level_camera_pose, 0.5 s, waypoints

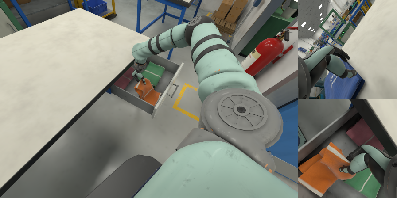R 29 568 494, 54 79 -30, -69 61 38, 7, tips 12 21 106, 18 40 105, 7 41 106. L -525 307 -38, -11 98 13, 67 17 -72, 38, tips 13 -14 104, 18 -64 105, 4 -65 105. Base. Head -43 49. Camera 1308, 10 83 55, 99 -12 0
R507642373554579470431561538007t500500500i500500500m500500500 L369577240489598513567517428038t500500500i500500500m500500500 B500500500 E500500

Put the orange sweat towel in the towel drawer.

R501646376552581472429559538000t503527491i498487495m497492496 Lm500499500
